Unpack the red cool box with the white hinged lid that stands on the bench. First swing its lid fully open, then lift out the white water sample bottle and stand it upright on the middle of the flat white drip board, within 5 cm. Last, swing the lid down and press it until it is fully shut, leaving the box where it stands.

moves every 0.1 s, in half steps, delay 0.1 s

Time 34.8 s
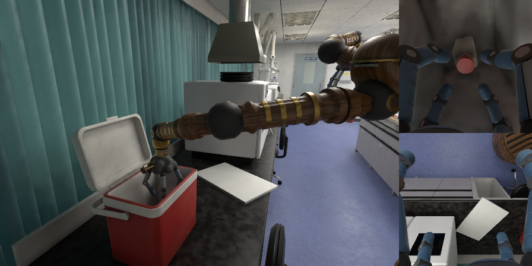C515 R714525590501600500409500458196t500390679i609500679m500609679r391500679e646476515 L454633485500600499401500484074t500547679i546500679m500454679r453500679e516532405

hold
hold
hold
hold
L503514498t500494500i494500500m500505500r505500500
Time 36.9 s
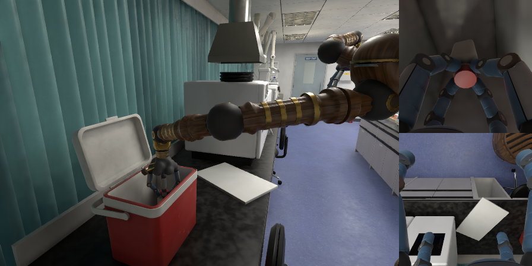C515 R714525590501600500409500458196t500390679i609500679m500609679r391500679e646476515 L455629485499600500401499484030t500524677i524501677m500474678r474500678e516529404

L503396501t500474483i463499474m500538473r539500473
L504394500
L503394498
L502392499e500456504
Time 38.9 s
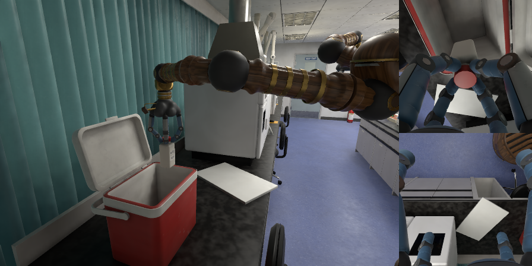C515 R714525590501600500409500458196t500390679i609500679m500609679r391500679e646476515 L463570494500600499400500491029t500523677i524500677m500474677r474500677e517497404

L577496587500522500500
L582496591502522499500
L581496589502522499500
L580502588500522500500
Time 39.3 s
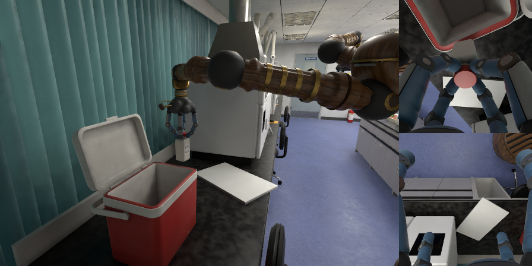C515 R714525590501600500409500458196t500390679i609500679m500609679r391500679e645476515 L477571512500600500400500506029t500523677i524500677m500474677r474500677e517497413

L579512586500522500500
L578524584502522499500t500475484i464498475r539499473e501530576
L574536582502522499500
L570546579502522499500
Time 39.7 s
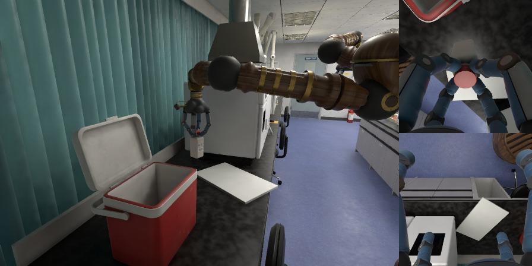C515 R714525590501600500409500458196t500390679i609500679m500609679r391500679e645476515 L494575532500600499403500523029t500523677i524500677m500474677r474500677e517499427

L570554579500522500500
L571556577500522500500
L571556577503524501500
L571556577503522501500
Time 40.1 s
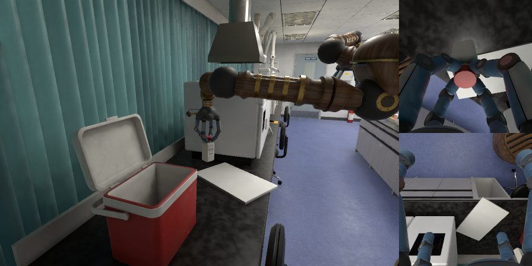C515 R714525590501600500409501458196t500390679i609500679m500609679r391500679e645476515 L509589550500600499408501540029t500523677i524500677m500474677r474500677e519507444

L571558577501522502500
L571558577501522502500
L571556577503522501500
L569556578503522501500
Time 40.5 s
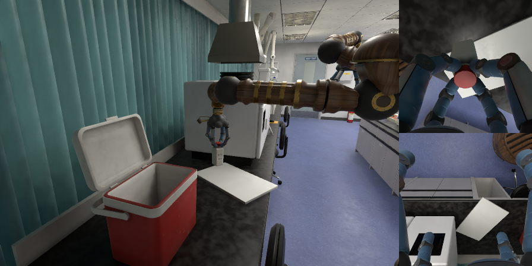C515 R714525590501600500409501458196t500390679i609500679m500609679r391500679e645476515 L524603567500600499417501555029t500523677i524500677m500474677r474500677e525515462

L568556576503522501500
L571556577503522501500
L569556578501522502500
L568558576501522502500
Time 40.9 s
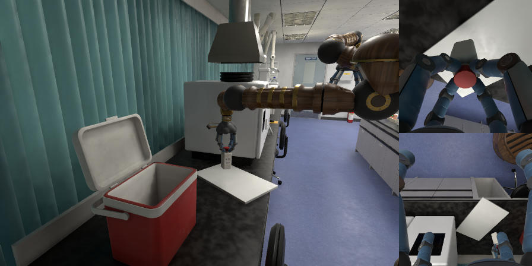C515 R714525590501600500409501458196t500390679i609500679m500609679r391500679e645476515 L541618588500600499429501570029t500523677i524500677m500474677r474500677e540526485

L565558571503520501500
L556558560503518501500
L544558546503514501500
L528556528504508502500
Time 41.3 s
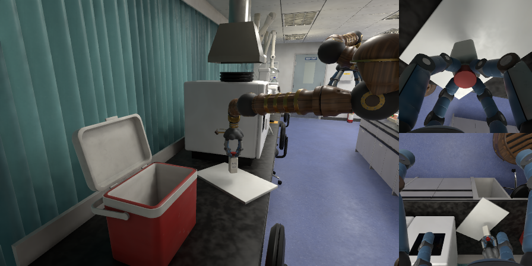C515 R714525590501600500409500458196t500390679i609500679m500609679r391500679e645476515 L553631601501600499439502579029t500523677i524500677m500474677r474500677e552534497

L515554514504504502500
L505544504501502502500
L502534499
L501524497
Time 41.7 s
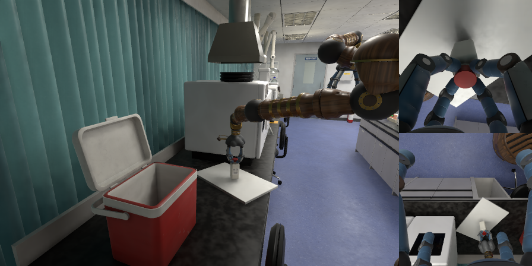C515 R714525590501600500409500458196t500390679i609500679m500609679r391500679e645476514 L555643604500600499441501581029t500523677i524500677m500474677r474500677e562541503

L502514496
L502504496
L502504496
hold
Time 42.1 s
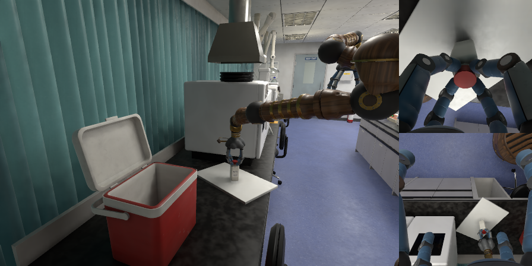C515 R714525590500600500409500458196t500390679i609500679m500609679r391500679e645476515 L555645604500600500441500581029t500523677i524500677m500474677r474500677e564544504

hold
Lt500487493i480498489m500521488r522500488
Lt500501500i499500500m500501500r501500500
L502502496i501500500m500499500r499500500
Lt500502500i501500500m500499500r499500500
Lt500502500i501500500m500499500r499500500
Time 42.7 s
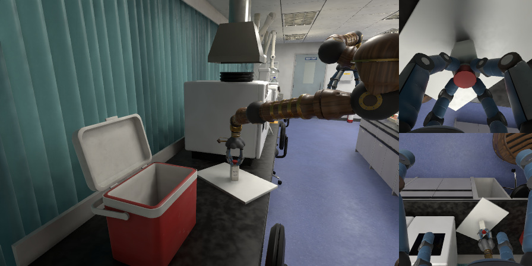C515 R714525590500600500409500458196t500390679i609500679m500609679r391500679e645476515 L555646604500600499441500581034t500525677i527500678m500472678r472499678e564544504

L502500496t500502500i502500500m500498500r498500500
L502490496t500510501i510500500m500491500r490500500
L501478495t500516501i518500500m500483500r482500500
L500462493t500520502i521500501m500481501r480500501
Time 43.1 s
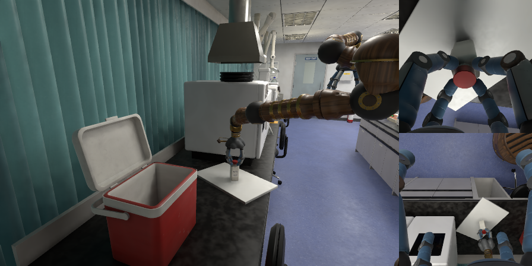C515 R714525590500600500409500458196t500390679i609500679m500609679r391500679e645476515 L555644604500600499441500581051t500535678i535500678m500464678r464499678e563543504

L498448492t500520501i520500501m500481501r481500501
L484436484499504503500t500519501i518500501m500482501r482500501
L470428473498506504500t500518500i518500500m500482500r482500500
L452424461496508505500t500518500i519500500m500481500r481501500
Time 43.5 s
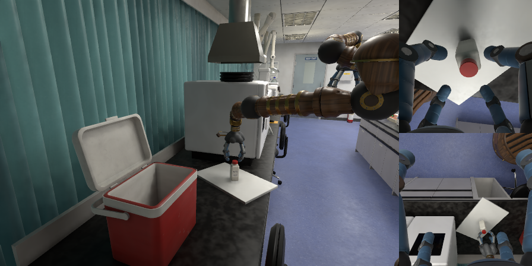C515 R714525590500600500409500458196t500390679i609500679m500609679r391500679e645476515 L551631601497600499443499582098t500559679i558500679m500441679r441499679e554534499

L437424451495512508500t500518500i519500500m500481500r481501500
L428426445493514509500t500518500i519500500m500481500r481500500
L425428440493512509500t500518500i519500500m500481500r481500500
L423426441493512509500t500518500i519500500m500481500r481500500
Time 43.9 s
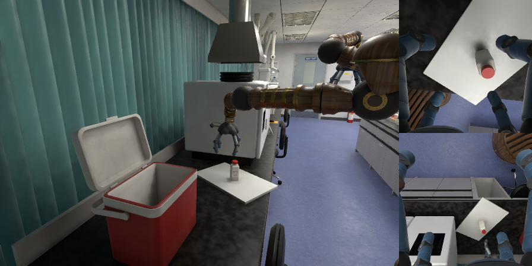C515 R714525590500600500409500458196t500390679i609500679m500609679r391500679e645476515 L535615589491599497451498587144t500582679i581500679m500418679r418500679e542523488

L423426441494514510500t500517500i518500500m500482500r482500500
L426426441493514511500t500516499i518500499m500482499r482500499
L424426442492514510500t500513500i517500499m500484499r484500499
L424426442493514509500t500509500
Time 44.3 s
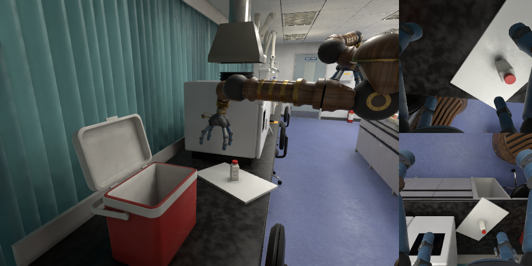C515 R714525590501600500409500458196t500390679i609500679m500609679r391500679e645476515 L517599576482598494462499592188t500603679i604500679m500396679r395500679e534511477

L423426441494514510500t500506500r495500500
L423426441493512511500t500504499
L425426440493512511500
L426428441494514510500t500501500e484472461
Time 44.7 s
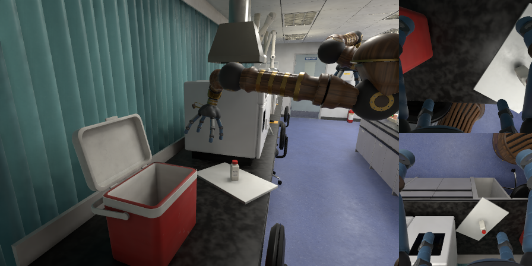C515 R714525590501600500409500458196t500390679i609500679m500609679r391500679e645476515 L499583563474596492472500596195t500610679i610500678m500390679r390500679e528500465

L424428442494514510500e487472461
L423428441494512510500
L423426441494512510500
L425426440493514511500
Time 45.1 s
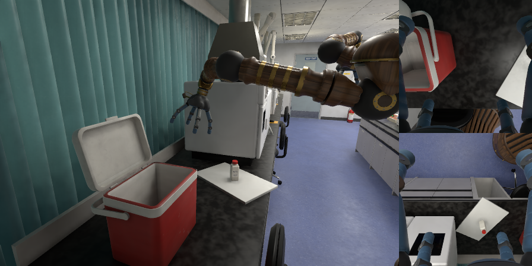C515 R714525590501600500409500458196t500390679i609500679m500609679r391500679e645476515 L480567550466594492482502598195t500610679i610500678m500390679r390500679e525491453

L426426441494514513500
L426426441495512512500
L425430440494512510500
L422434439494514510500
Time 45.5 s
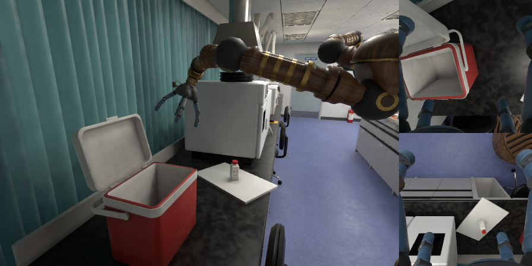C515 R714525590500600500409500458196t500390679i609500679m500609679r391500679e645476515 L464553539458590492491505600195t500610679i610500678m500390679r390500679e524485445

L420440438494512510500
L417450435493512511500
L414460432491512512500
L410466430491512512500
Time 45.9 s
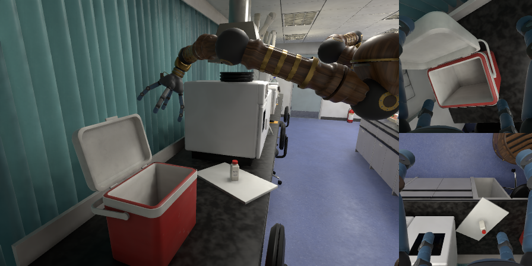C515 R714525590500600500409500458196t500390679i609500679m500609679r391500679e645476515 L445541525451587492501510599195t500610679i610500678m500390679r390500679e524479436

L410470430491512512500
L410474430491510512500
L409474428491510512500
L409474428491512512500
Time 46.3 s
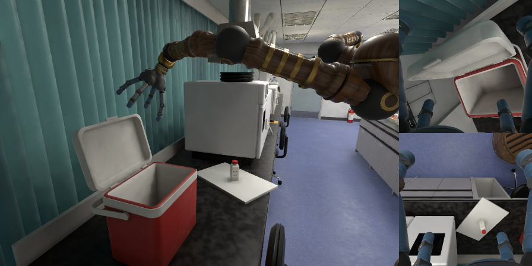C515 R714525590501600500409500458196t500390679i609500679m500609679r391500679e645476515 L423535510443582490509518598195t500610679i610500678m500390679r390500679e523479430

L411474432493512511500
L422476439493510511500
L435478448492508510500
L455484464495506508500
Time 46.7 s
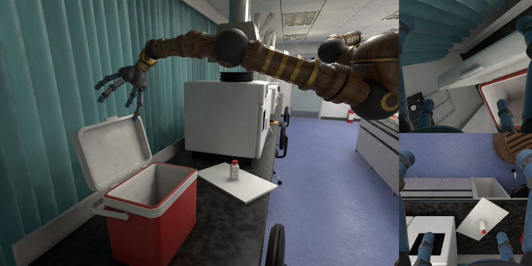C515 R714525590501600500409500458196t500390679i609500679m500609679r391500679e645476515 L401529494437577490516526595195t500610679i610500678m500390679r390500679e521482427

L475490478499504505500
L490494487
L501496495499500503500
hold
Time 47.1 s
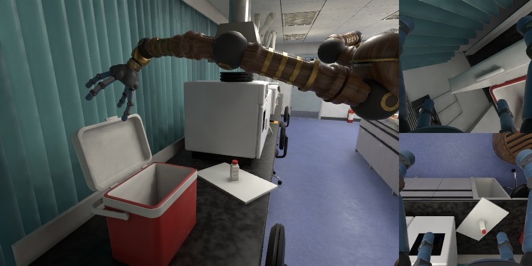C515 R714525590501600500409500458196t500390679i609500679m500609679r391500679e646476515 L397528491435575490518528595195t500610679i610500678m500390679r390500679e521483427

hold
L503504501
L498512501
L497524502
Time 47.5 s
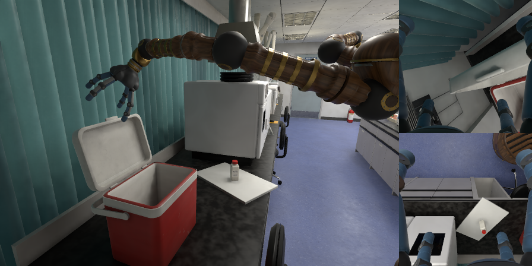C515 R714525590501600500409500458196t500390679i609500679m500609679r391500679e645476515 L397530491435575490517528595195t500610679i610500678m500390679r390500679e521484428

L493532504
L491542505
L491548505
L500540500501500502500
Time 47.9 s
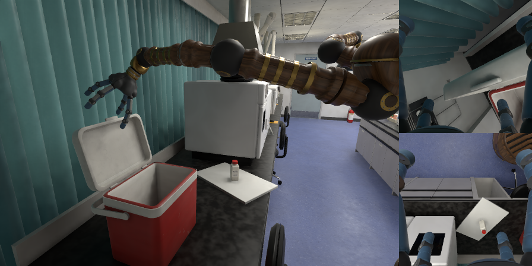C515 R714525590501600500409500458196t500390679i609500679m500609679r391500679e645476515 L394539493435575490517528595195t500610679i610500678m500390679r390500679e519489430

L511528496
L527510486
L544496484501500502500
L559486474502500503500
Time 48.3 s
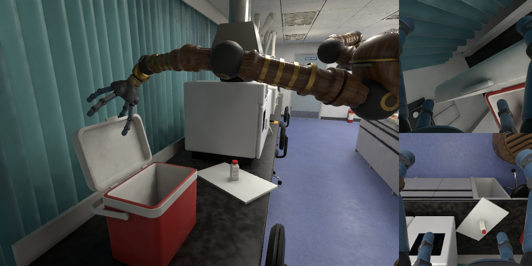C515 R714525590501600500409500458196t500390679i609500679m500609679r391500679e645476515 L397543491434574490517528595195t500610679i610500678m500390679r390500679e519489426

L572488469t500499500
L580496467500502500500
L585508466498502501500e509490429
L584514465498502504500e506508427
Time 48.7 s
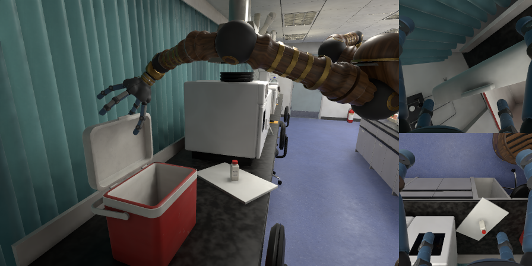C515 R714525590500600500409500458196t500390679i609500679m500609679r391500679e645476515 L412541485432572492515525596195t500609679i610500678m500391679r390500679e522479408

L582520466498502504500e503520431
L582530466496500505500t500501500e503528438
L580528467497500506500e508516447
L582524466501500506500
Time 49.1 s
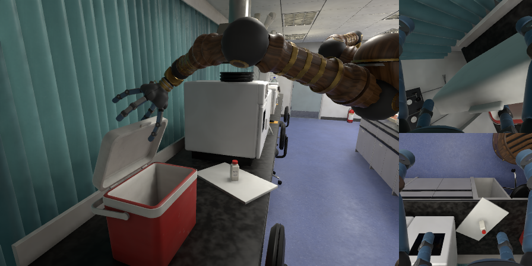C515 R713525590501600500409500458196t500390679i609500679m500609679r391500679e646476515 L432546477428569494515524596195t500610679i610500678m500391679r390500679e525482386

L584524465504498507500
L580528462507494508500
L573536462510492508500
L561550462512492509500
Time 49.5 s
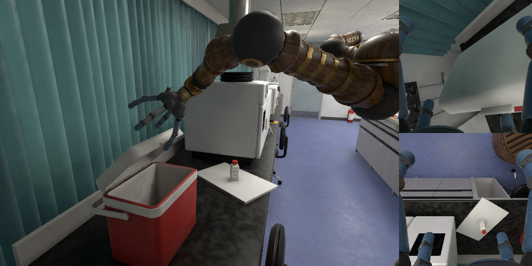C515 R714525590500600500409500458196t500390679i609500679m500609679r391500679e646476515 L449553469423564495510519598195t500610679i610500678m500391679r389500678e529483373

L553558464512492509500
L548562467512492509500r502500501e500534477
L544562472512492509500e497538483
L541560476511494510500e495548484
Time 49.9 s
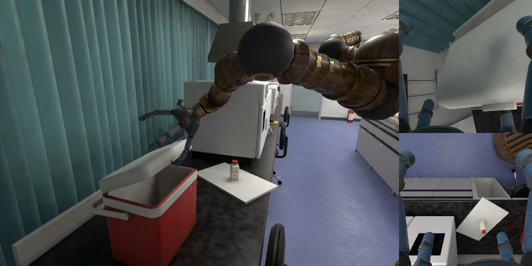C515 R714525590501600500409500458196t500390679i609500679m500609679r391500679e645476515 L459567461419558497503510599195t500610679i610500678m500391679r388500678e530491366

L536554479510496508500r504500501e496546489
L533546481506496506500e495524499
L529540483506496506500r504500501e493504509
L524538486505498504500r503500502e494492513
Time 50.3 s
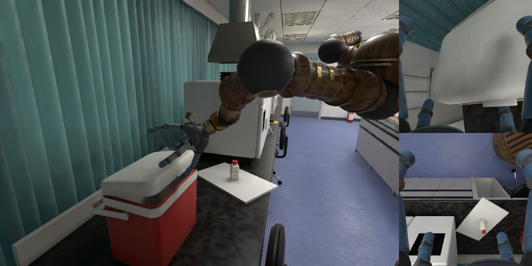C515 R714525590501600500409500458196t500390679i609500679m500609679r391500679e646476516 L466578457415553498500503600195t500610679i610500678m500391679r390500678e529497364

L519534489504498502500r503500502e493502516
L514534492504498502500r504500502e491502519
L510534494e488496528
L509530495r505500502e489506520
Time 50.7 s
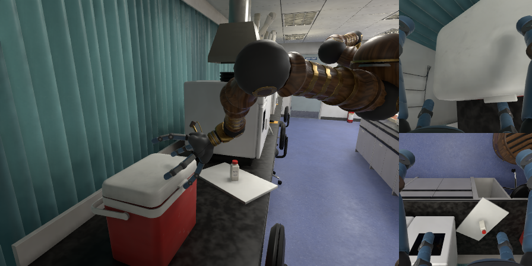C515 R714525590501600500409500458196t500390679i609500679m500609679r391500679e646477515 L468586456414551499499501600195t500610679i610500678m500391679r389500679e528497366

L508532498500500500500e489522513
L505530497r499500499
L505528497
L503520498r497500499
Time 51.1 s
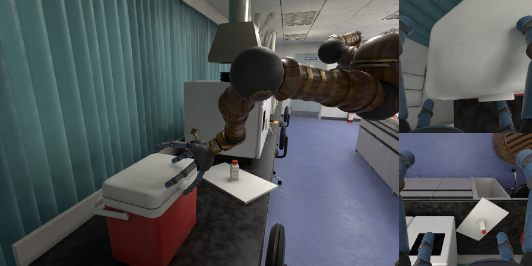C515 R714525590501600500409500458196t500390679i609500679m500609679r391500679e646477515 L469593455414551499499501600195t500610679i610500678m500391679r393500680e526499369

L503512498
L503512498
L503512498t500499500
L503510498495500499500
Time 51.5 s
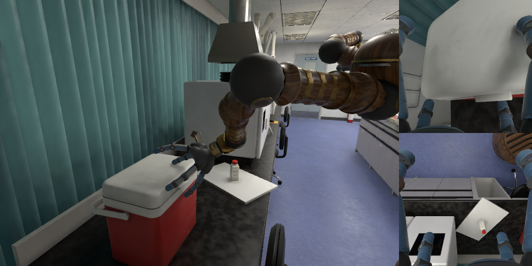C515 R714525590500600500409500458196t500390679i609500679m500609679r391500679e645477515 L469595455414550500499497600195t500611679i610500678m500391679r390500679e526503368

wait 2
L502506499492500498500
L503506498t500498501
L507502496
L513496495
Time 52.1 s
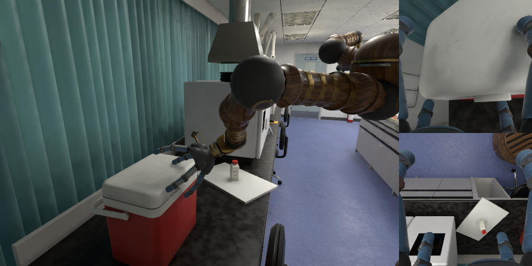C515 R714525590501600500409500458196t500390679i609500679m500609679r391500679e645477515 L469596455414550500498496600195t500611678i610500678m500391679r390500679e526504367

L523486491
L531472486494500497500
L541454483496500493500
L549440480497498490500t500501500
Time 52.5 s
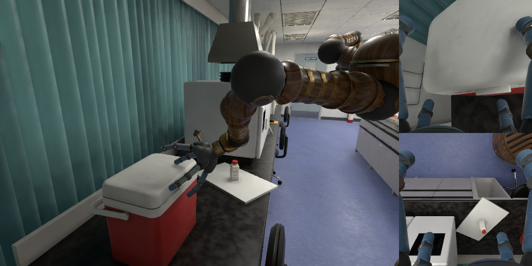C515 R713525590501600500409501458196t500390679i609500679m500609679r391500679e646477515 L473593454414552499498499600195t500609679i610500678m500391679r390500679e527501366

L552432478497496488500
L551426479501494486500e531428486
L544430484501494486500
L536442486499496487500
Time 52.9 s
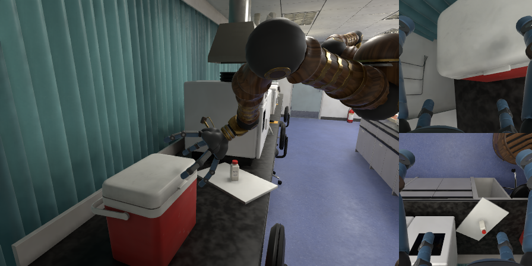C515 R714525590500600500409500458196t500390679i609500679m500609679r391500679e646476515 L484579449419559496495500600195t500610679i610500678m500391679r390500679e534486361

L526458489499496491500
L518472492501496495500
L510484497501498497500
hold
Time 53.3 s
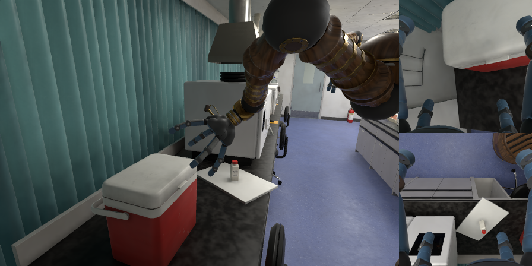C515 R714525590501600500409500458196t500390679i609500679m500609679r391500679e645476515 L490569447424565494493500600195t500610679i610500678m500391679r390500679e540475358

hold
L503498498
hold
hold
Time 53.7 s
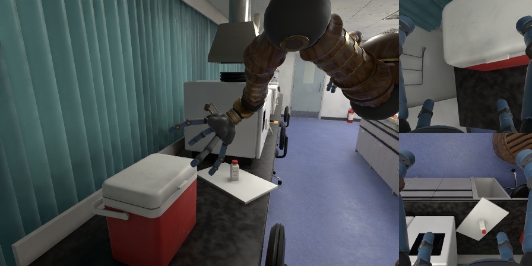C515 R714525590501600500409500458196t500390679i609500679m500609679r391500679e645476515 L490569447424565494493500600195t500610679i610500678m500391679r390500679e540475358

hold
hold
hold
hold
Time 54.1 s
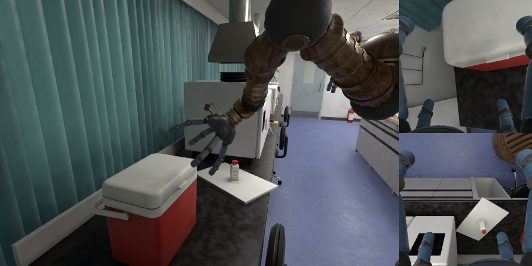C515 R714525590501600500409500458196t500390679i609500679m500609679r391500679e645476515 L490569447424565494493500600195t500610679i610500678m500391679r390500679e540475358

hold
hold
hold
hold
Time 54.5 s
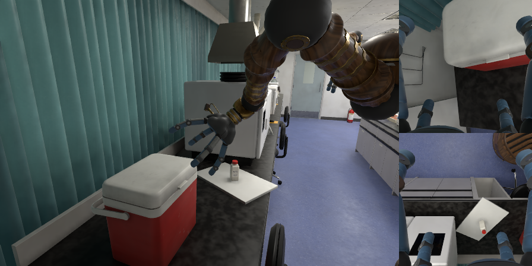C515 R714525590501600500409500458196t500390679i609500679m500609679r391500679e645476515 L490569447424565494493500600195t500610679i610500678m500391679r390500679e540475358

done
